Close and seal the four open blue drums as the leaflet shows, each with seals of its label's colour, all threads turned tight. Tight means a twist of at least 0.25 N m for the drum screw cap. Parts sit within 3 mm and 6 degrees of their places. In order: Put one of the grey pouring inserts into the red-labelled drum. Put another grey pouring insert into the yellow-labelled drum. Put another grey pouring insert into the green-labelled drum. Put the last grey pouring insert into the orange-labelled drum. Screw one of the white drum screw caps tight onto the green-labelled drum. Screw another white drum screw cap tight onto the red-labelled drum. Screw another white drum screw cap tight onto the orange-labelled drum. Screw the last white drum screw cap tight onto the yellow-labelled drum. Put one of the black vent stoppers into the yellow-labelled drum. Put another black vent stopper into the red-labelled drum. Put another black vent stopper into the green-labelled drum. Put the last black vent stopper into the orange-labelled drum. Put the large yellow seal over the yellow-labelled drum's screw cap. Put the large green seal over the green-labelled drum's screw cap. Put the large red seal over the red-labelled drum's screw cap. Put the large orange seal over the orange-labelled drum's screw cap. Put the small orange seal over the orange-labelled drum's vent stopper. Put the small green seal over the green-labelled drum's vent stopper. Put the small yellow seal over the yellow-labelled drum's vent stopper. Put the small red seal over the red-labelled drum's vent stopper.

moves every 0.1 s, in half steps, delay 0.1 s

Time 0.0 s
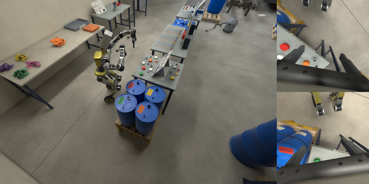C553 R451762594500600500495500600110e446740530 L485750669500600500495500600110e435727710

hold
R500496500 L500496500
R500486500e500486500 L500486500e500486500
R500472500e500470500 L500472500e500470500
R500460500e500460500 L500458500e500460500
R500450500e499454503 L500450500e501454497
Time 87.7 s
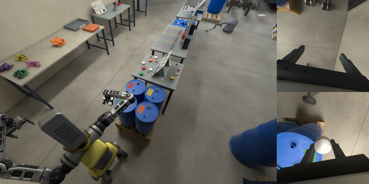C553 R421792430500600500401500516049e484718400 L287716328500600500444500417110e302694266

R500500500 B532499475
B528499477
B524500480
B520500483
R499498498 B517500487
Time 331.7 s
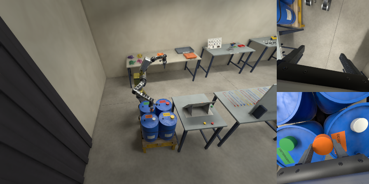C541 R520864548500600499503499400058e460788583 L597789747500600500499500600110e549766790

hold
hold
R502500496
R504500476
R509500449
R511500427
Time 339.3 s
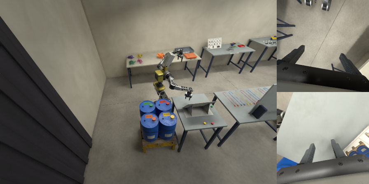C541 R684865598500600500580500440051e618790602 L690788800500600500468500595110e633766827

L498500500 B550501520
B544501518
R498500498 B538500515
B531500512
L500500498 B524500509
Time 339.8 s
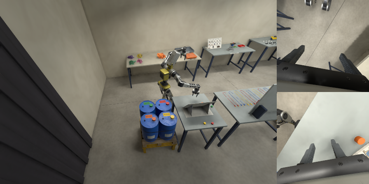C541 R713865612500600500584500445051e643790611 L706789814500600500462500593110e646766836

B516500507
R498498500 B508500504
hold
hold
hold
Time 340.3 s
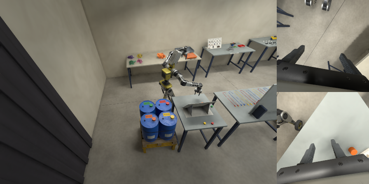C541 R722864617500600500585500447051e652790614 L711789819500600500460500592110e651766840

hold
hold
hold
R510500471500492500500
R522500438500482500500
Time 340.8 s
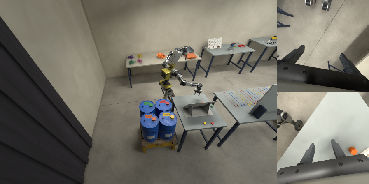C541 R723864615501600500586500449051e653790614 L711789819500600500460500592110e651766840

R529500418500476500500
R532500408500472500500
R534500404498472500500
R534500406498472500500
R533500414498474500500
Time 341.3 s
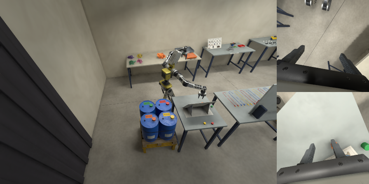C541 R731864591500600501596500471051e665794614 L711789819500600500460500592110e651766840

R527500426498478500500
R515500455498486500500
hold
hold
hold
